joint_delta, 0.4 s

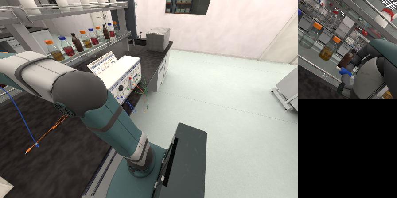R joints -6 13 81 19 8, 724 94 1306, 49 14 -86, 87 -1 50, 0, tips 18 35 105, 19 56 108, 7 45 63. Torso joints 606. Base. Head -66 46. Camera -27 99 1559, 29 -64 -72, -91 -41 0

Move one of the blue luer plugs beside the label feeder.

R520417551584457499t503518490i504483489m500499501 B500500500 E501500
